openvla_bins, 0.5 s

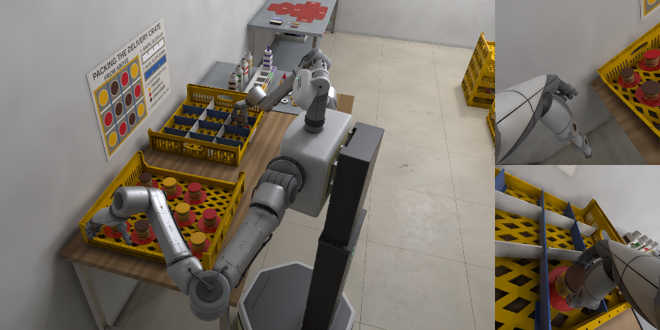R -39 -241 2211, -3 78 63, -61 -51 60, 56, tips 13 14 134, 26 85 135, 7 86 135, -11 47 60. L -429 225 1294, -2 78 63, 95 20 -22, 104, tips 9 10 133, 25 -112 135, 6 -113 135, -11 -113 131. Base. Camera 2032, 2 -78 -63

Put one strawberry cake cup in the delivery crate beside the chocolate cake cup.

123 99 81 128 124 125 193 127 122 128 128 137 128 128 136 128 128 125 136 128 128 128 128 128 128 255 128 128 128 128 128 128 128 128 128 128 128 128 128 128 128
